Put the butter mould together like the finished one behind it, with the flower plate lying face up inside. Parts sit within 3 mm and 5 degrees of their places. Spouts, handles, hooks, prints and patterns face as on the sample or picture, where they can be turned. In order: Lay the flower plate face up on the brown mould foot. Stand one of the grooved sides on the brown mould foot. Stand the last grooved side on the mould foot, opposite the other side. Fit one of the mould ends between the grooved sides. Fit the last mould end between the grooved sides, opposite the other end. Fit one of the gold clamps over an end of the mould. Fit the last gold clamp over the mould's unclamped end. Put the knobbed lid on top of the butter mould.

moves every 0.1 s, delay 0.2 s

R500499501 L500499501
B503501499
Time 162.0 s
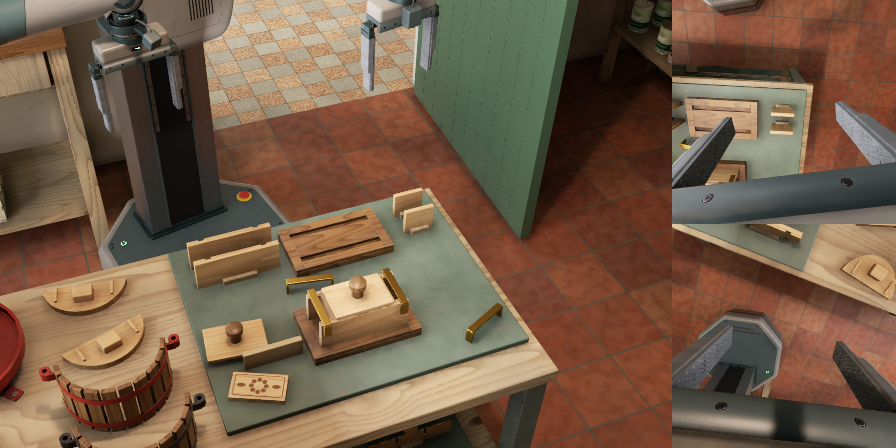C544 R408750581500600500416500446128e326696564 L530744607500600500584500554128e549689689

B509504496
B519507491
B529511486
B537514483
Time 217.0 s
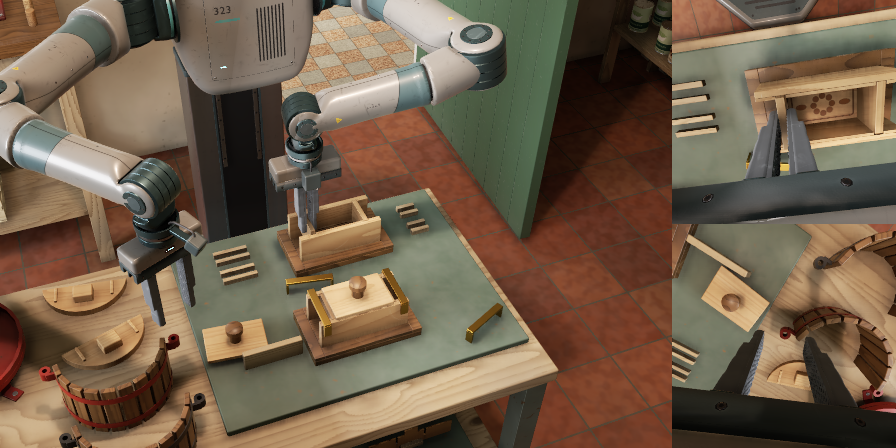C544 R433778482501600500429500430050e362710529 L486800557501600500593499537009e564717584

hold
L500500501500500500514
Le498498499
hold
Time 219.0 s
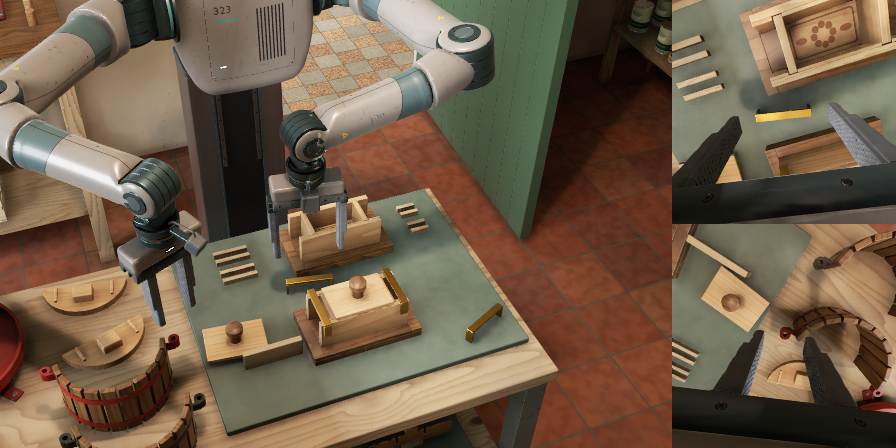C544 R433778482501600500429500430050e362710529 L487795534500600501598500521110e558715580

hold
hold
L500500502
hold
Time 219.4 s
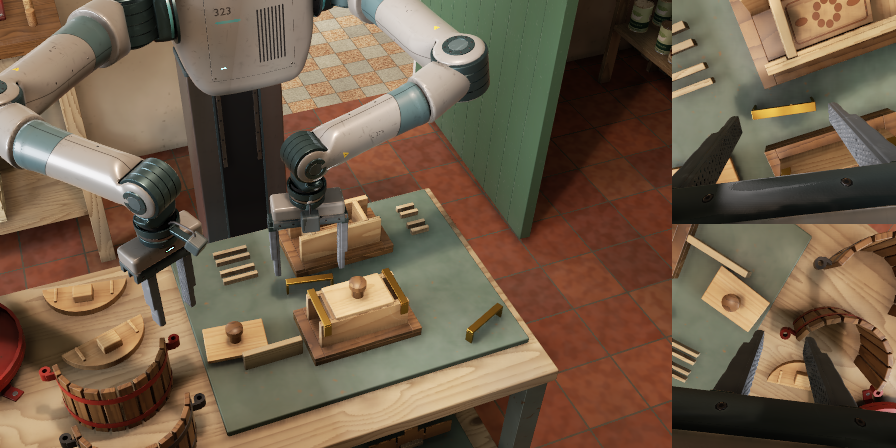C544 R433778482501600500429500430050e362710529 L488802531500600500598500518110e556719579

hold
L500507501
L500515501
L500523501
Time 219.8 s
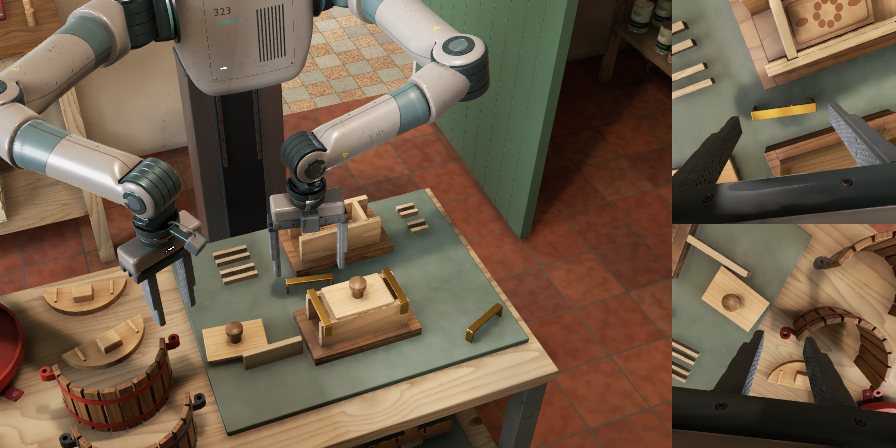C544 R433778482501600500429500430050e362710529 L487802531500600500598500518110e556719579

L500526501
L500522501
L501515501
hold
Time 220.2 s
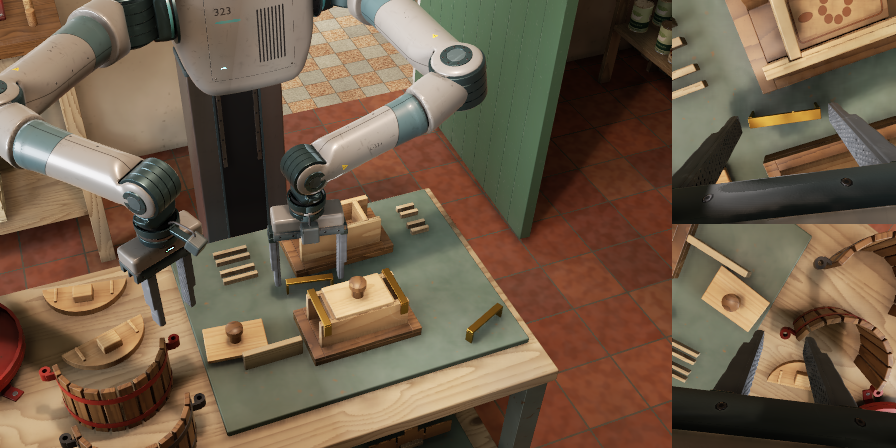C544 R433778482501600500429500430050e362710529 L487810531500600500598500518110e556724579

L501501501500499500470
hold
L500499501
hold
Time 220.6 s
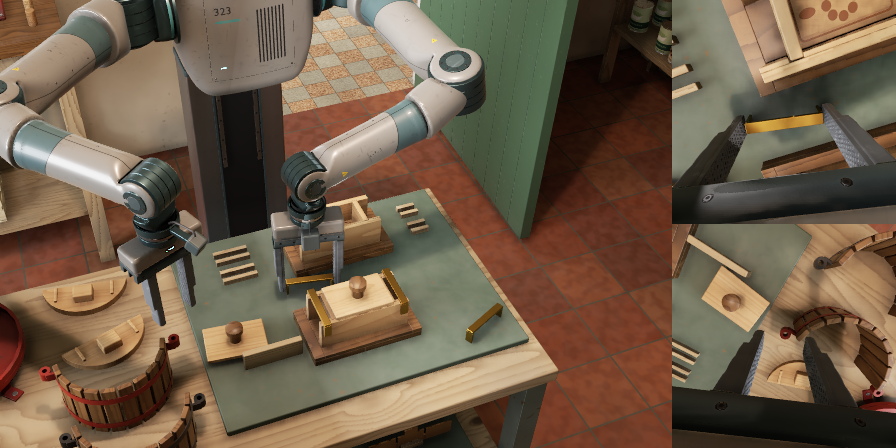C544 R433778482501600500429500430050e362710529 L487813531500600500598500519091e555726579

L500498501
L500491501
L500483501
L500473502e502483500
L501467503500502500500e502479501
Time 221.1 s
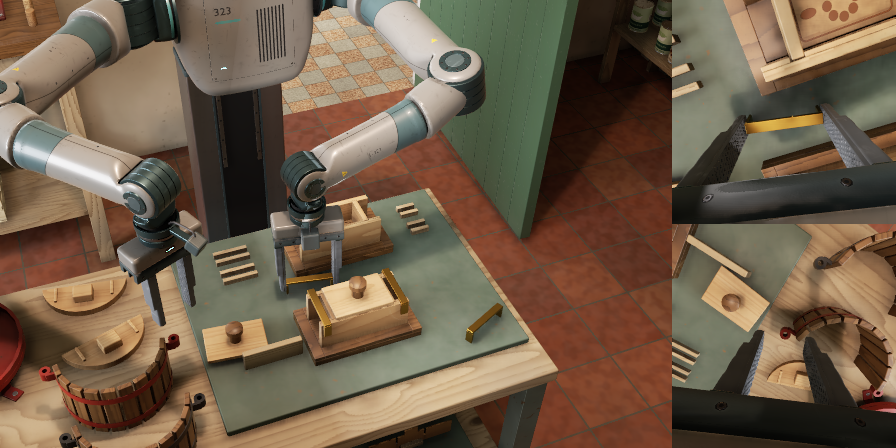C544 R433778482501600500429500430050e362710529 L487812531500600500598500519091e555726579

L500462507500509500500e503475502
L498462513500518499500
L496463523500534498500
L494464531500547497500
